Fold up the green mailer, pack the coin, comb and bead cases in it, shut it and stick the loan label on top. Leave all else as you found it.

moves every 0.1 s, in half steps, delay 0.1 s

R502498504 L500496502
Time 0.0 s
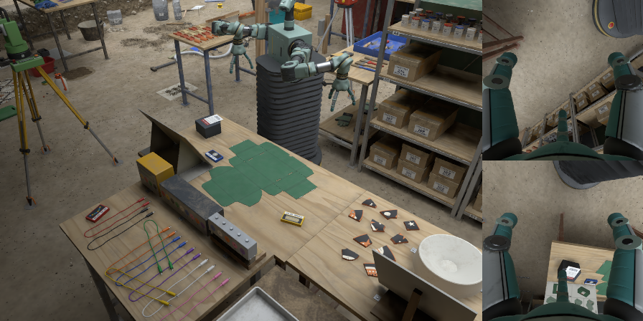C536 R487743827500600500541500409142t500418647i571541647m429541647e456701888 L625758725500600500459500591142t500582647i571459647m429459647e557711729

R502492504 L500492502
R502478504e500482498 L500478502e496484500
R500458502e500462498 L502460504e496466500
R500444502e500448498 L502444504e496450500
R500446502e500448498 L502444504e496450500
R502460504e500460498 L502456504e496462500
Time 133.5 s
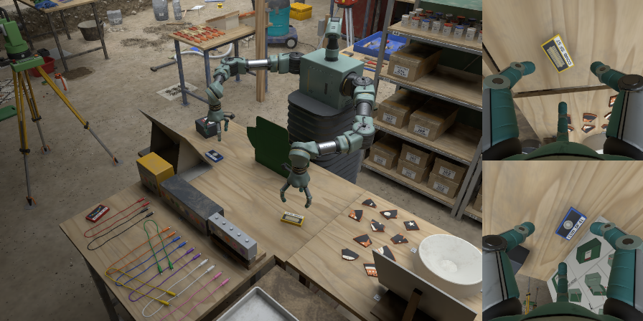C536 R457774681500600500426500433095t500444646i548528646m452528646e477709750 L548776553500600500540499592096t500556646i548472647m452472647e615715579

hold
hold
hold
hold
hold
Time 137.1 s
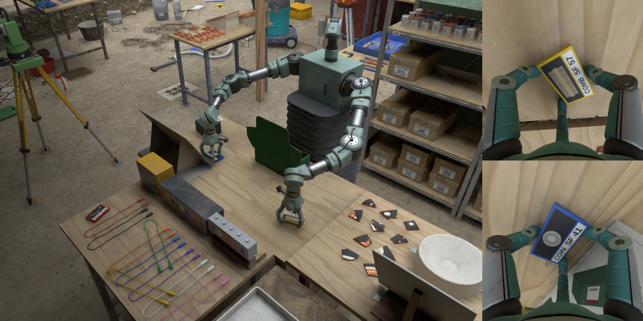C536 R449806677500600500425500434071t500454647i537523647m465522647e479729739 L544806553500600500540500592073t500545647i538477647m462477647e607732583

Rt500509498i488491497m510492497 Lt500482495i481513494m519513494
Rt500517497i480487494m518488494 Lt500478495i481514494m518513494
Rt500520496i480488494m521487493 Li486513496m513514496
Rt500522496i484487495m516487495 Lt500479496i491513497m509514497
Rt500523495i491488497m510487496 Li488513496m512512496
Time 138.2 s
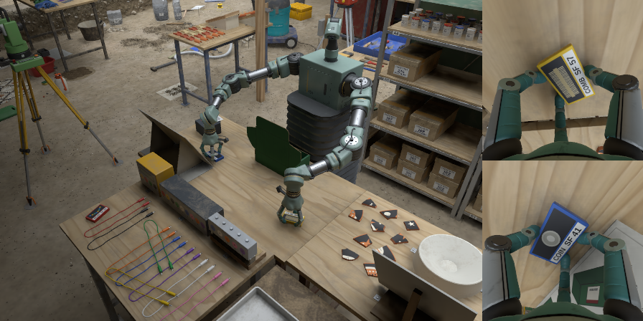C536 R449805677500600500425500434056t500453646i524520645m477519644e479728739 L544805553500600500540500592059t500545647i526479645m475479645e608731582

R520414521500486500500 L517414519500510500500
R530408530500472500500i490487495m509487496 L526412528500518500500
R535416533500462498500 L533422536500526500500
R537426535500454498500 L535434539500530500500
R537430535500450498500 L535440541500532500500i491513496m508514496
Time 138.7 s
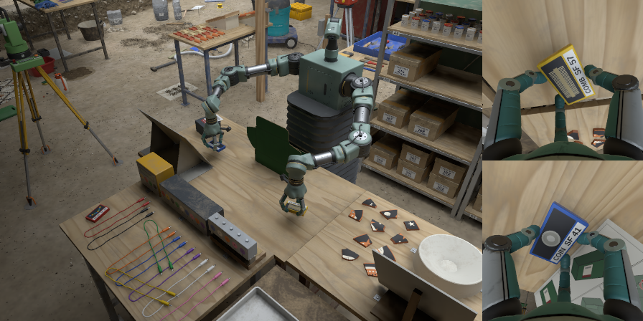C536 R454789681500600500436500423056t500453646i524520645m477519645e477719749 L549790557500600500550500587058t500545647i525479645m475479644e617723578

R539432537500450500500 L537444541500532500500
R541436539500450500500 L540448545500532500500
R549446542500452500500i490486495m508486495 L546460551500532500500i490512496m510512496
R558458546502452498500 L550474556502532500500
R562468547502452498500 L555484560502532500500
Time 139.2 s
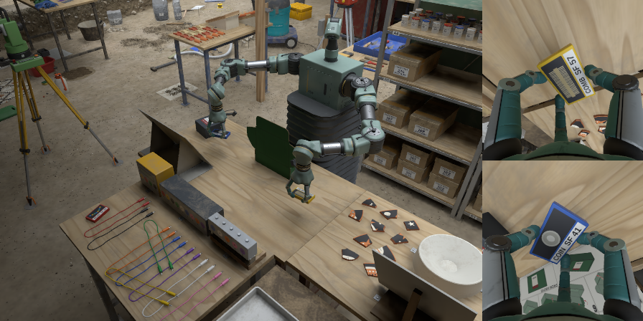C536 R462776689500600499468499405056t500453646i524519645m477519645e477713760 L557780566500600499569501573058t500545647i525479645m475479645e628718576

R564470547502450498500 L557488562502532498500
R564472547500450500500 L557490564500534498500
R566470549500450500500i491485495 L557490564500534498500
R564470549500452500500 L557490562500534500500
R566470547500452500500 L557490562502532500500
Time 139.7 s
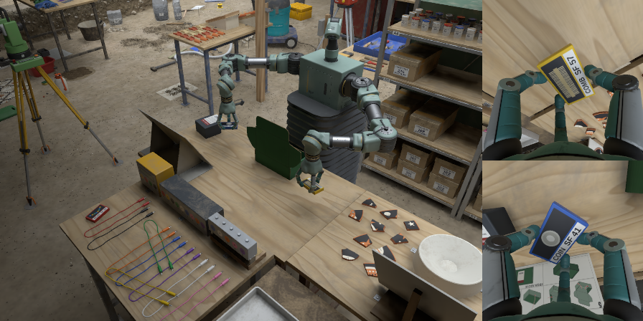C536 R475770699500600500503500400056t500453646i524519644m477519644e479711771 L568778579500600499584500554058t500545647i525479645m475479645e640717576

R567470541500452498500 L553492564502532500500
R573470533500450498500 L549494568502532500500
R574470524502450498500i492485495m507486496 L547496571500534500500
R578470518500452500500 L545498571500534500500
R578470518500452500500 L545498571500534500500
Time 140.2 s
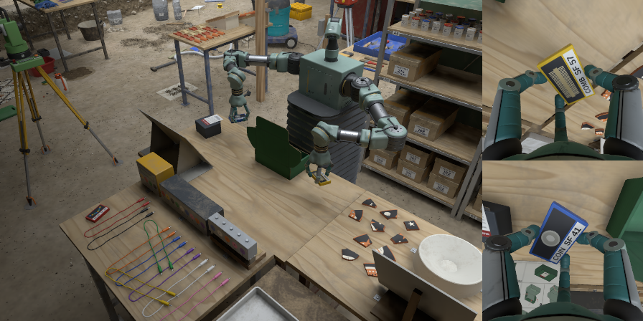C536 R489764707500600500538500407056t500453647i524519645m477519644e480708776 L578777593500600500594500533058t500545647i525479645m475479645e648717576

R580470518500452500500 L544498573500532498500
R578470518502452498500 L544498573500532498500
R573472516502454498500 L536498576502534500500
R551478512500468500500 L508498584502538500500
R527488508500482500500 L475500594502544500500
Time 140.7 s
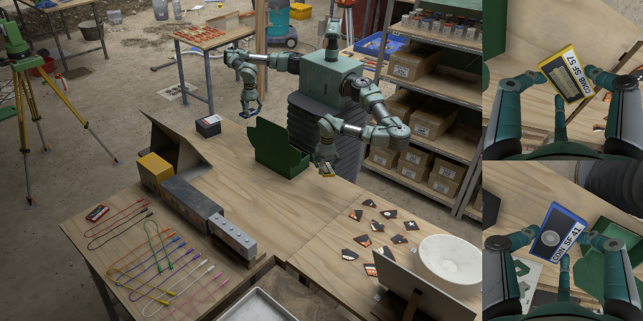C536 R505759710500600500567500426056t500453647i524519645m477519644e480704775 L587777608500600500600500509058t500545647i525479645m475479645e649717577

R508494503i492485495m507485496 L450500602500548500500
L438500607500550500500
L436498607500548500500
L434496605500548500500
L429494598500548500500e348510534
